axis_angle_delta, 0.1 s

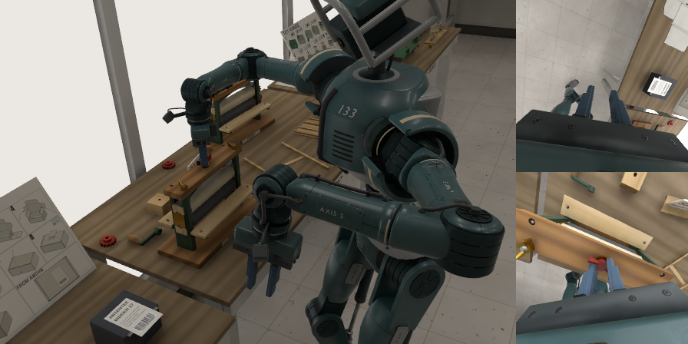R 398 -290 244, -1 0 -100, -15 -99 1, 18. L 394 319 307, 17 0 -98, 75 -64 14, 28. Base. Camera 554 1038 986, -19 -84 -51, -96 26 -5

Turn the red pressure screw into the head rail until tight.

right position: 0.0 0.0 0.0; rotation: 0.00 0.00 -1.00 2.0; gripper: 1.5
left position: 0.0 0.0 0.0
base: 0.0 0.0 0.0
